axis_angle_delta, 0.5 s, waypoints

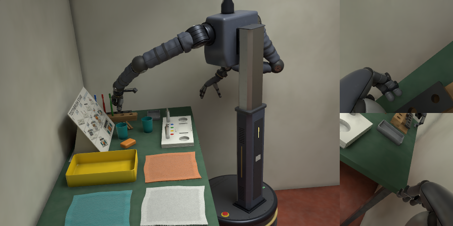R 247 -61 79, 0 0 -100, 71 70 0, 96, tips 15 -12 123, 21 106 124, 4 106 125, -13 107 122, -28 104 102. L 616 412 39, 9 16 -98, -83 55 1, 49, tips 13 -13 124, 24 -77 125, 6 -77 125, -10 -41 66, -21 -39 60. Base. Camera -1299 1572 906, 71 -59 -38, -66 -75 -7

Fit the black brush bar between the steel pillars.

right position: 0.2 0.1 0.0; rotation: 0.82 0.54 -0.18 0.2
left position: 0.0 -0.2 -0.8; rotation: -0.85 -0.52 -0.12 0.6; gripper: 4.4; thumb: 0.2 -0.4 0.0; index: 0.0 0.0 0.0; middle: 0.0 -0.1 0.0; ring: 0.0 0.0 0.0; little: 0.0 0.0 0.0
base: 0.0 0.0 -0.1
